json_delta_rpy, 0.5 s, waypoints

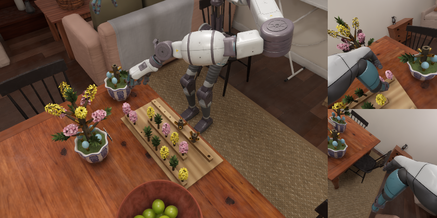R 468 -504 1114, 0 0 -100, 100 0 0, 119, tips 21 -14 152, 30 130 154, 6 130 155. L 705 139 1030, 0 -22 -98, -97 25 -6, 35, tips 22 -20 153, 21 -96 155, 9 -54 93. Base. Camera 1184 900 1866, -42 -50 -76, -75 66 -1

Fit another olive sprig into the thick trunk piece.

{"right": {"position": {"x": -0.1, "y": 0.1, "z": 0.7}}, "left": {"position": {"x": -5.8, "y": 143.6, "z": -83.8}, "rotation": {"roll": 26.8, "pitch": -3.6, "yaw": -20.2}, "thumb": {"thumb_x": 0.1, "thumb_y": 0.2, "thumb_z": 0.0}, "index": {"index_x": -0.1, "index_y": -0.2, "index_z": 0.0}, "middle": {"middle_x": 0.0, "middle_y": 0.0, "middle_z": 0.2}}, "base": {"forward": 0.0, "left": 0.2, "turn_left": 0.0}}
